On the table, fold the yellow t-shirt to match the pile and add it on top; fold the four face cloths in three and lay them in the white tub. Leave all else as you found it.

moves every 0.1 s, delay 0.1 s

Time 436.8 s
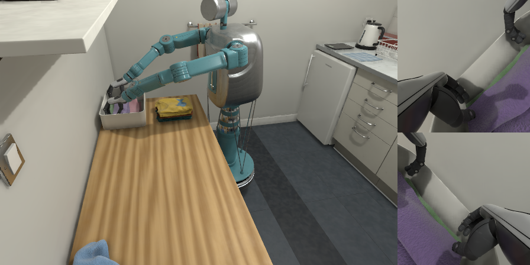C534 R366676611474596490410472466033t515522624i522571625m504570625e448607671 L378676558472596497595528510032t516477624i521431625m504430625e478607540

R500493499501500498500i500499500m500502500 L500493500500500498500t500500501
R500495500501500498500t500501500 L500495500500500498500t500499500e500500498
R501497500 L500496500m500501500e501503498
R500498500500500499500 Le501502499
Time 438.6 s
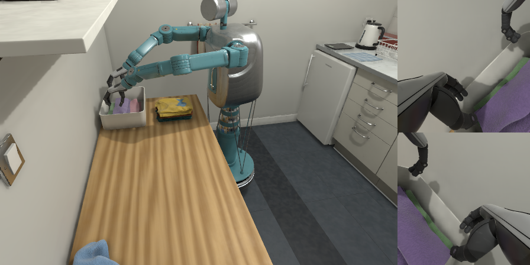C534 R372659612483598493408481465042t515518624i521575625m504576625e447592678 L384659559482598499598518510042t516482624i521425625m504425625e480595532

R517480501501499496500 L517480507500500496500e505479492
R519482501501499496500 L518481509501500496500
R520483501502500496500e503482509 L519483510501500495500
R519486501502500497500e503483507 L518486509
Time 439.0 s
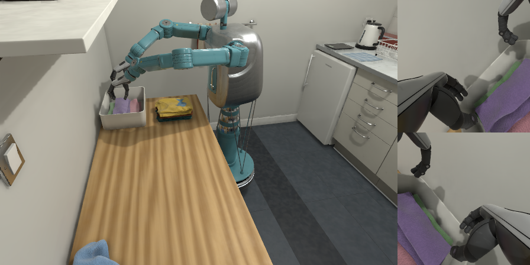C534 R380651613488599495408487463042t515518624i521575625m504576625e447585682 L391650562487599499599513510042t516482624i521425625m504425625e482587528

R515490501501499497500 L515490506500500497500
R509494500 L510494504
R504498500
hold
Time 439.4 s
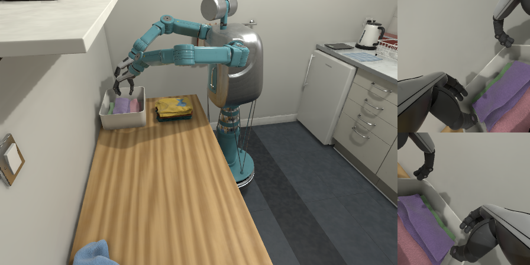C534 R386646613492600496408491463042t515518624i521575625m504576625e448580685 L398646565491600499599509510042t516482624i521425625m504425625e484582525

hold
hold
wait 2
B500504500
B499511500
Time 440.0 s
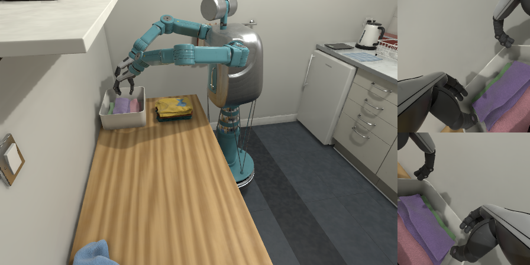C534 R387646613492600496408491463042t515518624i521575625m504576625e448580685 L398646565491600499599509510042t516482624i521425625m504425625e484582525

B499518500
B498525501
B498533501
B497539501
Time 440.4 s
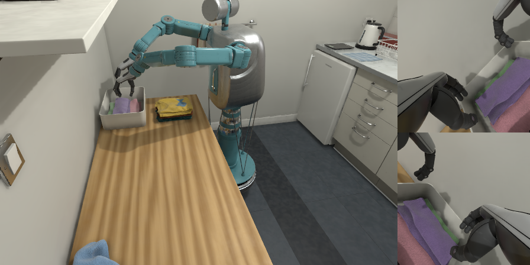C534 R389646606492600496408491462042t515518624i521575625m504576625e450580678 L400646558491600499599509510042t516482624i521425625m504425625e486582518

B497545501
B496550501
B496555501
B496559501
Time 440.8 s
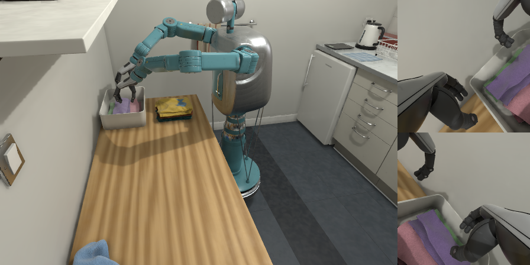C534 R394646586492600496408491462042t515518624i521575625m504576625e456580659 L406646539491600499599509510042t516482624i521425625m504425625e492582499

B496563501
B495566502
B495568502
B495569501
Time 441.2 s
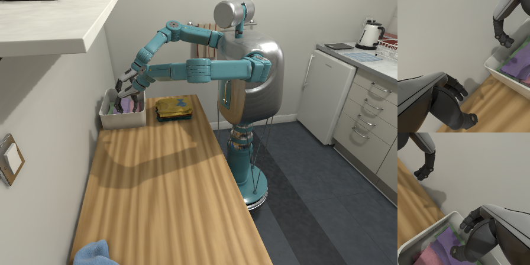C534 R403646559492600496408491462042t515518624i521575625m504576625e464580632 L415646512491600499599509511042t516482624i521425625m504425625e501582472

B495570501
B495570502
B495569502
B495567501
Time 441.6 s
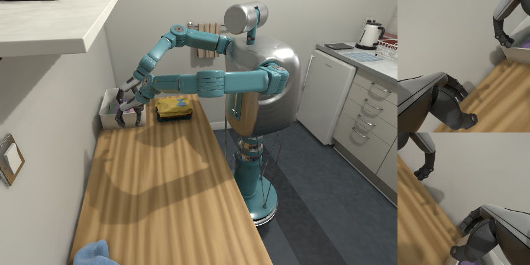C534 R412646528492600496408491461042t515518624i521575625m504576625e473580601 L424646481491600499599509511042t516482624i521425625m504425625e511582442

B495564501
B496561501
B496557502
B496552501
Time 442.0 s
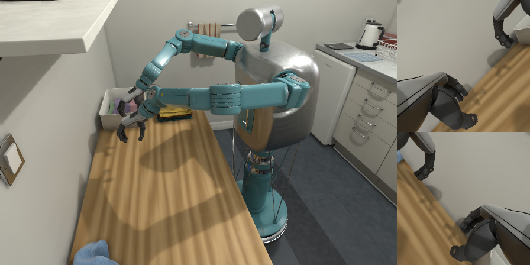C534 R421646500492600496408491461042t515518624i521575625m504576625e482580573 L434646453491600499599509512042t516482624i521425625m504425625e520582414

B496547501
B497541501
B498535501
B498528501
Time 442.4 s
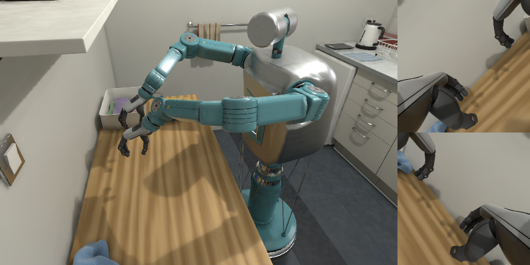C534 R428646479492600496408491461042t515518624i521575625m504576625e488580553 L441646432491600499599509512042t516482624i521425625m504425625e527582393

B498521500
B499514500
hold
hold
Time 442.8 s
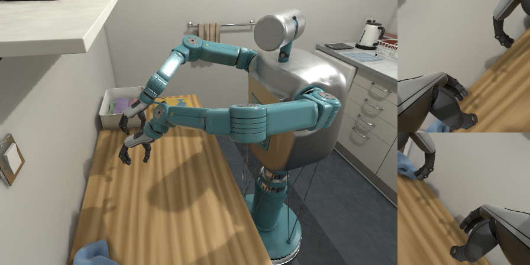C534 R431646469492600496409491461042t515518624i521575625m504576625e491580543 L444646422491600499599509512042t516482624i521425625m504425625e530582384

hold
hold
hold
hold
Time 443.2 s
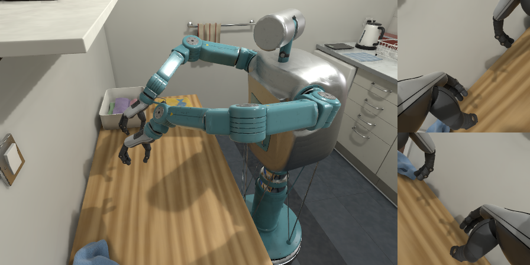C534 R431646470492600496409491461042t515518624i521575625m504576625e491580543 L444646422491600499599509512042t516482624i521425625m504425625e530582384

hold
L503500489500498501500
L506501476500497501500
L509502463499495502500
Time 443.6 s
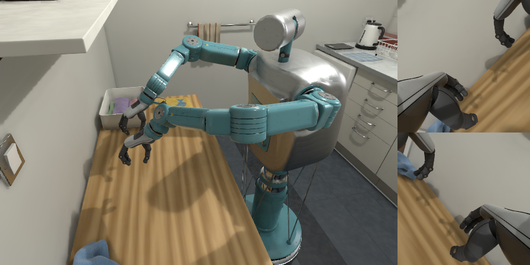C534 R431646469492600496409491461042t515518624i521575625m504576625e491580543 L444646420491600499599509513042t516482624i521425625m504425625e531582383

L511503456499494503500e518500475
L511503453500493503500e520500475
L511504453500493502500e520502477
L510506454499493502500e519503480
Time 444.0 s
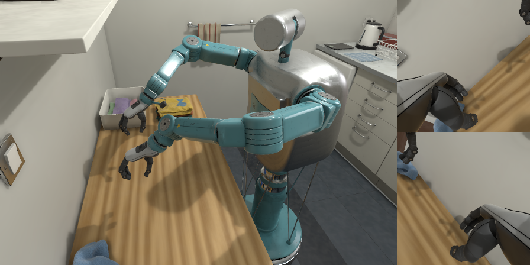C534 R431646469492600496409491461042t515518624i521575625m504576625e491580543 L448647403487599497597513522042t516482624i521425625m504425625e538583372

L509507455499493503500
L509508456499494503500
L508510456499495503500
L506513457499496502500
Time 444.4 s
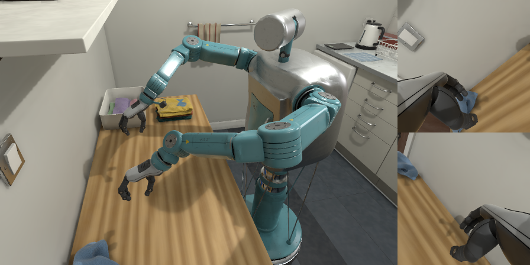C534 R431646469492600496409491461042t515518624i521575625m504576625e491580543 L452650383484599495594517531042t516482624i521425625m504425625e547585364

L505517458499497502500e513509490
L503522459499497503500e509511493
L502525459499497503500
L501529459498497503500
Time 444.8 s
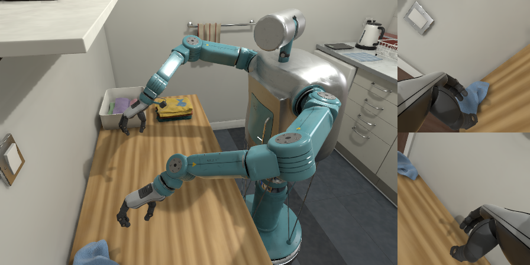C534 R431646469492600496409491461042t515518624i521575625m504576625e491580543 L454657365480598493591521535042t516482624i521425625m504425625e552590359

L499530461498497503500
L499525470499498502500
L499517480499498502500
L499509490
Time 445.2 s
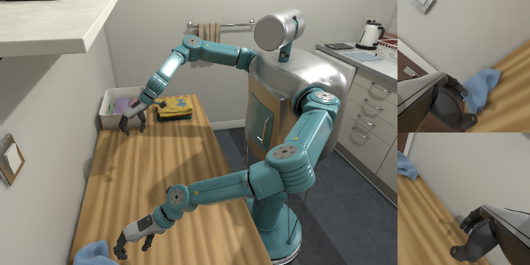C534 R431646469492600496409491461042t515518624i521575625m504576625e491580543 L454669349477597490589525538042t516482624i521425625m504425625e553598359

hold
L500500499500500500500
hold
hold
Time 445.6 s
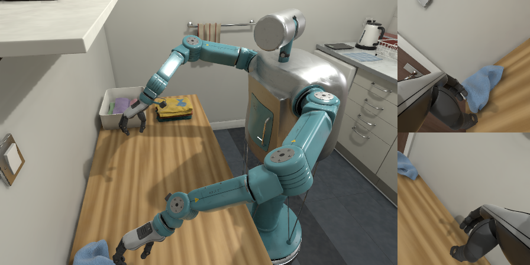C534 R431646469492600496409491461042t515518624i521575625m504576625e491580543 L453671346476597489588526539042t516482624i521425625m504425625e552600359

hold
L500500501e502505499
Le505512498
Le507516497
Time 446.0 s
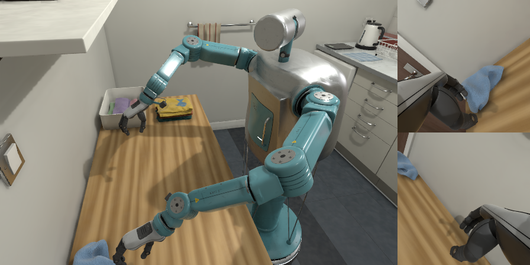C534 R431646469492600496409491461042t515518624i521575625m504576625e491580543 L453671346476597489588526539042t516482624i521425625m504425625e553601359

Le507518498
Le507519499
Le506518500
Le505517501
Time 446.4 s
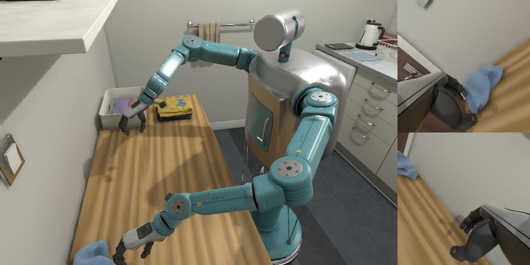C534 R431646469492600496409491461042t515518624i521575625m504576625e491580543 L453671346477597489588526539042t516482624i521425625m504425625e556608358

Le505519503
Le504520504
Le504519505
Le503519505
